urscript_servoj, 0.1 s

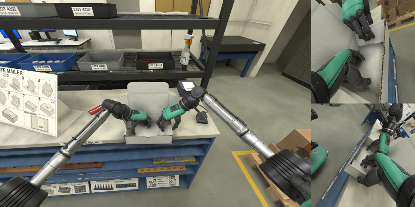R joints 38 35 -32 92 79 -83 -56, 475 -132 250, 1 4 -100, 7 100 4, 36, tips 16 24 124, 24 74 126, 6 76 125, -10 40 67, -22 39 60. L joints 42 19 -43 87 52 -69 -22, 514 2 217, 1 0 -100, -48 88 0, 65, tips 15 -6 125, 23 -86 125, 6 -87 125, -10 -40 65, -21 -39 58. Torso joints 322. Base. Head -8 36. Camera 108 -12 709, 77 -11 -63, -14 -99 1
servoj([0.6631, 0.6136, -0.5592, 1.6035, 1.3863, -1.4424, -0.9775]) # right
rq_move(158) # right
set_thumb([0.016, 0.024, 0.124]) # right
set_index([0.024, 0.074, 0.126]) # right
set_middle([0.006, 0.076, 0.125]) # right
set_ring([-0.010, 0.040, 0.067]) # right
set_little([-0.022, 0.039, 0.060]) # right
servoj([0.7275, 0.3285, -0.7589, 1.5128, 0.9063, -1.2048, -0.3775]) # left
rq_move(82) # left
set_thumb([0.015, -0.006, 0.125]) # left
set_index([0.023, -0.086, 0.125]) # left
set_middle([0.006, -0.087, 0.125]) # left
set_ring([-0.010, -0.040, 0.065]) # left
set_little([-0.021, -0.039, 0.058]) # left
set_torso([0.322])
set_base([0.000, 0.000, 0.0000])
set_head([-0.1412, 0.6282])

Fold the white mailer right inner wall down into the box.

servoj([0.6828, 0.6067, -0.5777, 1.5768, 1.3821, -1.4678, -1.0117]) # right
rq_move(169) # right
set_thumb([0.015, 0.028, 0.124]) # right
set_index([0.024, 0.073, 0.126]) # right
set_little([-0.021, 0.039, 0.060]) # right
servoj([0.7129, 0.3300, -0.7614, 1.4962, 0.9083, -1.1839, -0.3965]) # left
rq_move(78) # left
set_thumb([0.015, -0.007, 0.124]) # left
set_index([0.024, -0.087, 0.125]) # left
set_middle([0.006, -0.088, 0.125]) # left
set_base([0.000, 0.000, -0.0001])
